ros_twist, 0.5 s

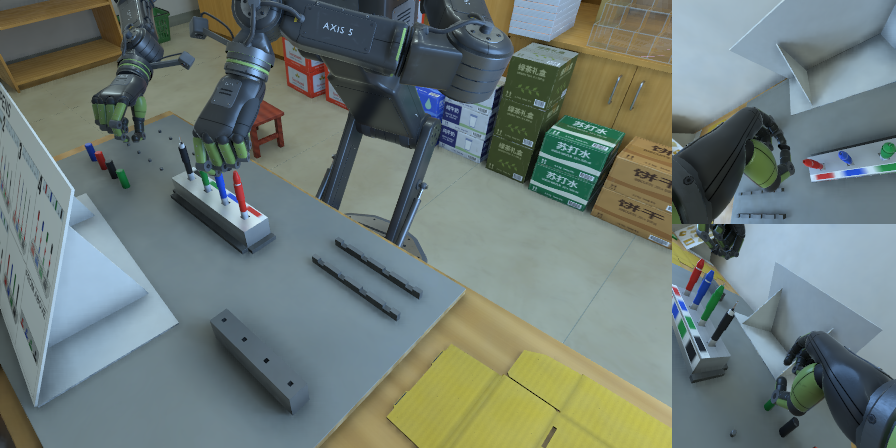R 517 -181 924, 45 25 -85, 75 41 52, 10, tips 18 29 106, 18 65 108, 6 43 74, -10 40 66, -22 39 59. L 547 123 987, 0 0 -100, -100 -7 0, 1, tips 18 -34 106, 19 -56 108, 6 -45 64, -10 -43 57, -22 -42 51. Base. Camera 917 565 1361, -62 -42 -66, -54 84 -3

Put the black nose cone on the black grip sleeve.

right_twist: {linear: {x: 0.000, y: -0.001, z: 0.000}, angular: {x: 0.00, y: 0.00, z: 0.00}}
right_gripper: {position: 0.010}
right_thumb: {thumb_x: 0.000, thumb_y: 0.000, thumb_z: 0.000}
right_index: {index_x: 0.000, index_y: 0.000, index_z: 0.000}
right_middle: {middle_x: 0.000, middle_y: 0.000, middle_z: 0.000}
right_ring: {ring_x: 0.000, ring_y: 0.000, ring_z: 0.000}
right_little: {little_x: 0.000, little_y: 0.000, little_z: 0.000}
left_twist: {linear: {x: -0.085, y: -0.274, z: 0.018}, angular: {x: 0.00, y: 0.00, z: 0.00}}
left_gripper: {position: 0.000}
left_thumb: {thumb_x: 0.000, thumb_y: -0.002, thumb_z: -0.001}
left_index: {index_x: -0.001, index_y: 0.001, index_z: 0.000}
left_middle: {middle_x: 0.000, middle_y: 0.000, middle_z: 0.000}
left_ring: {ring_x: 0.000, ring_y: 0.000, ring_z: 0.000}
left_little: {little_x: 0.000, little_y: 0.000, little_z: 0.000}
cmd_vel: {linear: {x: 0.000, y: 0.000}, angular: {z: 0.000}}
